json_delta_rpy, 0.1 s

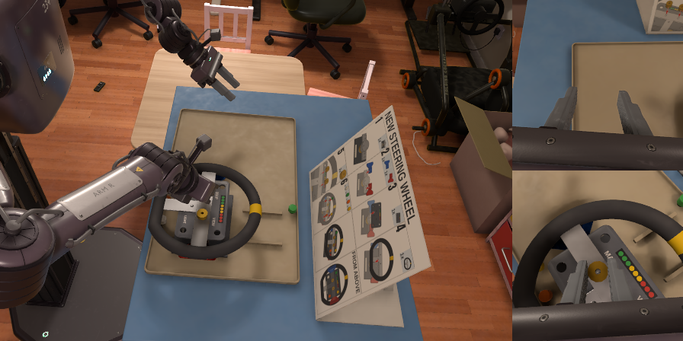R 441 -74 110, 29 50 -82, 87 -50 0, 23. L 479 263 132, 74 -11 -66, -14 -99 0, 48. Base. Camera 520 -713 919, 3 66 -75, 100 4 8

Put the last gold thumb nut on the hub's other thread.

{"right": {"position": {"x": 0.3, "y": 0.2, "z": 0.0}, "grip": 0.00}}
